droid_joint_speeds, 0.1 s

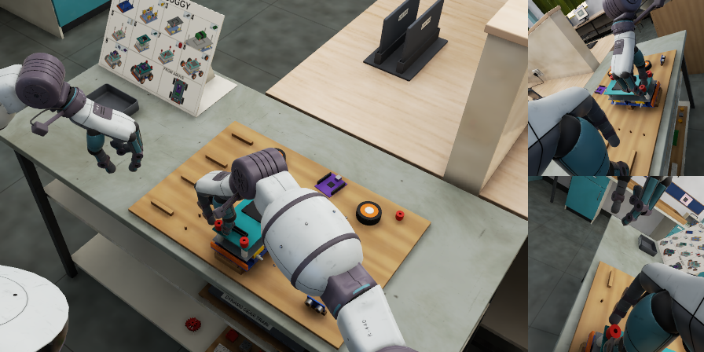R joints 137 37 -84 106 105 -62 -11, 703 45 890, -2 -1 -100, 18 98 -1, 12, tips 19 33 154, 27 75 156, 9 55 87. L joints 151 73 -86 120 105 -70 4, 641 262 983, 0 -1 -100, -70 72 0, 13, tips 22 -34 153, 23 -81 155, 9 -55 93. Torso joints 197. Base. Camera 111 -545 1905, 54 42 -72, 61 -79 0

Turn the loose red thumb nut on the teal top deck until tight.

[0.00, 0.00, 0.00, 0.00, 0.00, 0.00, 0.00, 0.99, -0.023, 0.031, -0.005, 0.023, -0.029, -0.004, 0.000, 0.000, 0.000, 0.00, 0.00, 0.00, 0.00, 0.00, 0.00, 0.00, 0.89, 0.000, 0.000, 0.000, 0.000, 0.000, 0.000, 0.000, 0.000, 0.000, 0.000, 0.000, 0.000, 0.00]
